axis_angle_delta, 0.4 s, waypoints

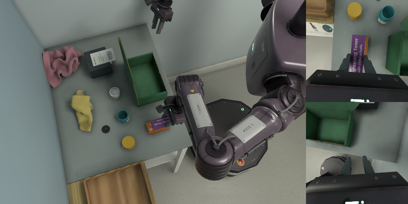R 543 -216 955, 20 34 -92, 66 -74 -12, 32. L 425 221 903, 29 15 -94, 45 -89 0, 35. Base. Camera 403 610 1953, 8 -40 -91, -98 -17 -1

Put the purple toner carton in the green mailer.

right position: 0.0 -0.1 -0.1
left position: 7.8 -13.8 2.7; rotation: -0.07 -0.99 0.13 0.1; gripper: 2.5
base: 0.0 0.0 0.0
